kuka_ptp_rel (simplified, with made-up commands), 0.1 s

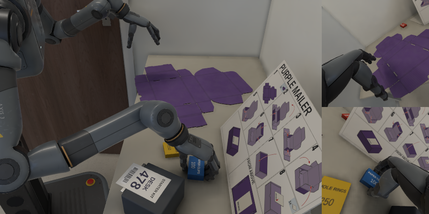R joints -12 36 -6 115 9 -68 44, 485 -399 796, 0 0 -100, 91 -43 0, 46, tips 16 12 124, 26 75 124, 6 75 124, -15 75 121. L joints 6 39 -23 138 19 -85 36, 488 167 948, 8 -2 -100, -98 18 -9, 96, tips 17 13 122, 29 -106 123, 6 -107 125, -18 -107 121. Torso joints 649. Base. Camera 236 -865 1394, 24 77 -59, 95 -31 -2

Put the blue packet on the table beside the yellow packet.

R: GRIP(63.3)
R: SET_index({index_x 0.1, index_y 3.1, index_z 0.0})
R: SET_middle({middle_x 0.0, middle_y 3.8, middle_z 0.0})
R: SET_ring({ring_x -0.1, ring_y 1.8, ring_z 0.0})
